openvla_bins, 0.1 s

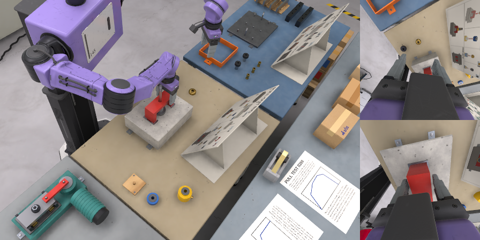R -63 -102 1417, -8 57 82, 78 55 -30, 64. L 119 -310 1384, -8 56 82, 28 80 -52, 70. Base. Camera 1237, 8 -56 -82

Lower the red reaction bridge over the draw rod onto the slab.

128 128 128 128 128 128 173 128 128 128 128 128 128 191 128 128 128
